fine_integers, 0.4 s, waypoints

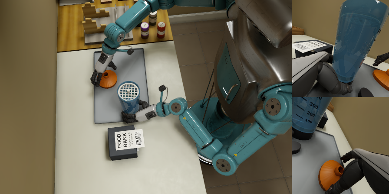R 651 -142 42, 0 0 -100, 77 64 0, 96, tips 16 -12 123, 21 106 124, 4 106 125. L 556 34 30, 53 -62 -57, -77 -63 -3, 66, tips 16 -7 124, 22 -87 125, 5 -89 125. Base. Camera 563 512 1119, -7 -43 -90, -99 15 0
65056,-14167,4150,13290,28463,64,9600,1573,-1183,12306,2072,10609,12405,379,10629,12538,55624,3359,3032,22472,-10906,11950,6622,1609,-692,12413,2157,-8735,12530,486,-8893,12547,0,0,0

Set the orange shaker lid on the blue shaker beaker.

65054,-14168,3102,13323,28446,75,9600,1564,-1223,12350,2074,10574,12453,377,10650,12535,55577,3292,2833,22457,-10868,11891,5151,1969,-5091,11406,2033,-5833,12130,511,-7384,12349,-1,-4,0
